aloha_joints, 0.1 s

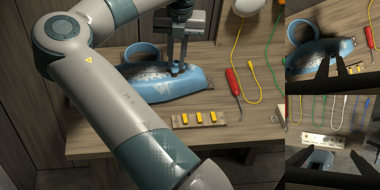R joints 103 44 -85 123 -74 97 -100, 486 -192 153, 0 0 -100, 0 -100 0, 128. L joints 107 41 -104 95 103 -86 41, 636 248 104, 0 0 -100, -20 -98 0, 20. Torso joints 592. Camera -53 378 770, 65 -3 -76, -7 -100 -2
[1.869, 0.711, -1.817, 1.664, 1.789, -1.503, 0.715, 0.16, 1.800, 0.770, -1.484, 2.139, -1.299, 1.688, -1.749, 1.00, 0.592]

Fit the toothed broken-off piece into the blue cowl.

[1.862, 0.713, -1.820, 1.666, 1.783, -1.496, 0.716, 0.00, 1.800, 0.770, -1.484, 2.139, -1.299, 1.688, -1.749, 1.00, 0.592]
